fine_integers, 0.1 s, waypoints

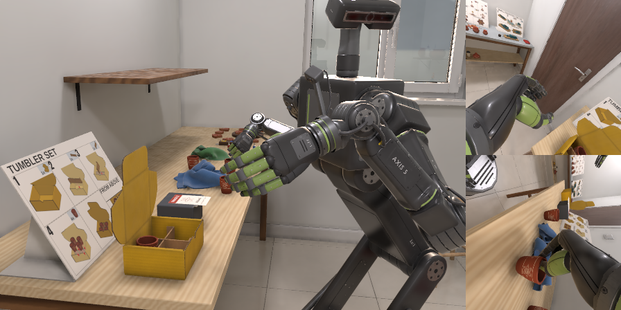R 161 -555 58, 60 -25 -76, 38 93 0, 0, tips 15 37 124, 17 51 125, 7 44 67, -10 40 59, -21 40 53. L 513 380 315, 61 -63 -48, -71 -70 1, 40, tips 15 -19 124, 21 -74 126, 4 -74 125, -12 -75 122, -27 -77 109. Base. Camera 773 1028 507, -35 -90 -24, -93 36 1
16089,-55522,5824,4681,24034,-1763,0,1516,3734,12404,1696,5132,12548,653,4377,6678,-963,4017,5878,-2111,3967,5322,51306,37966,31548,22188,-9219,13135,4017,1518,-1904,12437,2096,-7401,12561,408,-7440,12546,-1242,-7529,12167,-2736,-7712,10914,0,0,0

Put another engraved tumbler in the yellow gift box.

17345,-51993,10453,3321,24209,-1265,0,1606,4813,12061,1853,4098,12155,652,4378,6409,-972,4074,5754,-2119,4084,5094,51276,37969,31563,22193,-9218,13125,4044,1465,-1893,12501,2093,-7466,12586,411,-7483,12557,-1245,-7553,12164,-2734,-7734,10916,-5,77,5
